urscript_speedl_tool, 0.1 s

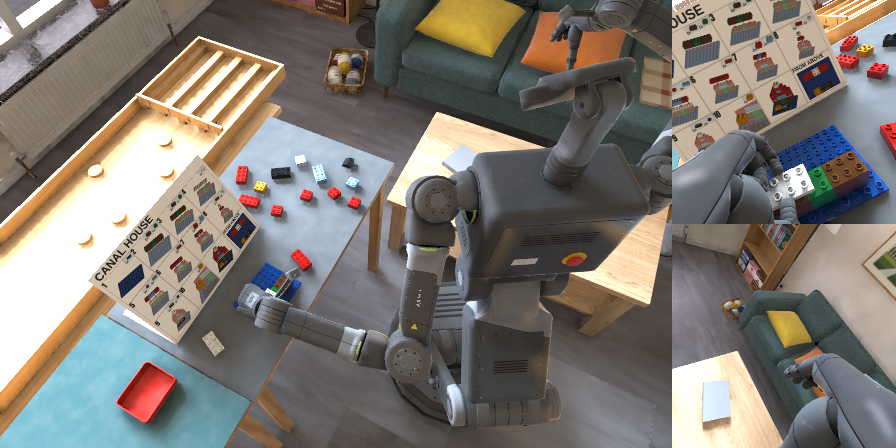R 547 785 991, 0 100 0, -5 0 100, 96, tips 15 -12 123, 21 106 124, 4 106 125, -13 107 122, -28 104 102. L -235 1144 473, 12 97 22, 85 1 -52, 16, tips 17 -25 107, 18 -68 107, 7 -45 64, -10 -43 57, -22 -41 52. Base. Camera 1207, -3 85 53, 100 4 0

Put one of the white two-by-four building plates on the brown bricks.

speedl(in_tool([0.000, 0.000, 0.000, 0.00, 0.00, 0.00]), a=5) # right
rq_move(0) # right
set_thumb([0.000, 0.000, 0.000]) # right
set_index([0.000, 0.000, 0.000]) # right
set_middle([0.000, 0.000, 0.000]) # right
set_ring([0.000, 0.000, 0.000]) # right
set_little([0.000, 0.000, 0.000]) # right
speedl(in_tool([-0.001, 0.002, 0.019, 0.03, 0.04, -0.01]), a=5) # left
rq_move(253) # left
set_thumb([0.000, 0.000, 0.000]) # left
set_index([0.000, 0.000, 0.000]) # left
set_middle([0.000, 0.000, 0.000]) # left
set_ring([0.000, 0.000, 0.000]) # left
set_little([0.000, 0.000, 0.000]) # left
set_base([0.000, 0.000, 0.00])
